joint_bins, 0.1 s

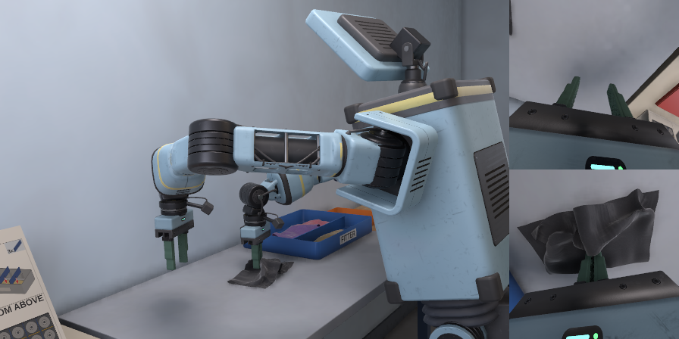R joints 89 -1 -96 60 -99 78 -130, 509 35 30, -1 0 -100, -22 98 0, 3. L joints 119 53 -122 91 -80 71 -130, 499 369 134, 0 0 -100, -28 96 0, 51. Torso joints 496. Base. Camera -451 1272 534, 60 -78 -14, -79 -60 -5

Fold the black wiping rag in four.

131 128 129 130 129 131 130 10 128 128 128 128 128 128 128 119 128 128 128 128
